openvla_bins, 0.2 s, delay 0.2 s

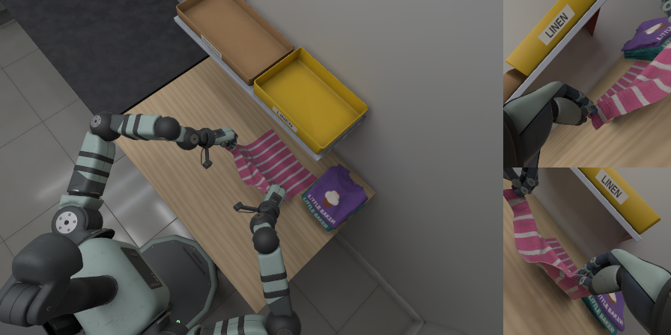R 64 88 976, -6 8 100, 57 -81 10, 0, tips 13 38 102, 18 48 105, 3 47 105, -11 44 103. L -71 -77 1022, 20 32 93, -82 58 -2, 0, tips 12 -48 98, 18 -37 101, 3 -46 104, -10 -41 102. Base. Camera 1963, 6 -32 -95

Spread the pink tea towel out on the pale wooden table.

123 123 104 135 134 128 0 128 128 128 128 128 128 128 128 128 128 128 128 120 123 103 132 136 128 0 128 128 128 128 128 128 128 128 128 128 128 128 128 128 128
